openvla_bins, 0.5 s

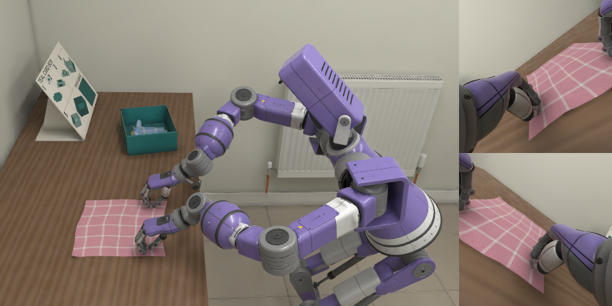R -258 172 1631, -33 81 49, -94 -23 -25, 4, tips 15 40 122, 21 59 125, 4 60 126, -13 60 121. L -243 280 1466, -33 81 49, 94 23 25, 3, tips 15 -41 122, 21 -59 125, 4 -60 126, -12 -60 122. Base. Camera 1051, 6 -84 -54

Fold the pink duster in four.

165 129 133 128 128 128 63 128 123 129 128 128 128 128 128 128 128 128 128 165 130 133 128 128 128 68 128 135 129 128 128 128 128 128 128 128 128 128 128 128 128
